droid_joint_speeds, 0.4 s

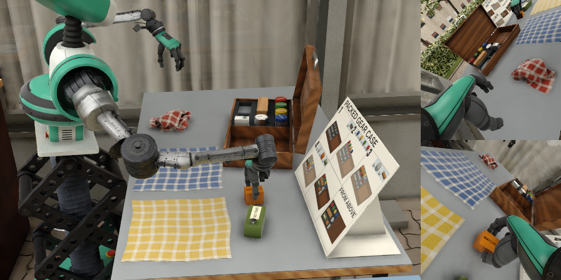R joints 40 63 -19 65 100 -93 -89, 471 -474 859, 1 1 -100, 22 98 1, 46, tips 15 18 124, 24 80 126, 6 79 125, -10 40 65, -21 40 59. L joints 82 90 -67 115 111 -64 -29, 439 313 1000, -1 0 -100, -63 77 0, 70, tips 15 -4 124, 24 -89 126, 7 -89 125, -10 -40 66, -22 -39 59. Torso joints 233. Base. Camera -50 -1663 1702, 28 84 -46, 94 -33 -3

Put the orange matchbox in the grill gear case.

[0.01, 0.00, 0.00, 0.00, 0.00, 0.00, 0.00, 0.57, 0.000, 0.014, 0.000, 0.000, -0.014, 0.000, 0.000, -0.012, 0.000, 0.000, 0.000, 0.000, 0.000, 0.000, 0.000, 0.00, 0.00, 0.00, 0.00, 0.00, 0.00, 0.00, 0.27, 0.000, 0.000, 0.000, 0.000, 0.000, 0.000, 0.000, 0.000, 0.000, 0.000, 0.000, 0.000, 0.000, 0.000, 0.000, 0.000, 0.000, 0.000, 0.000]
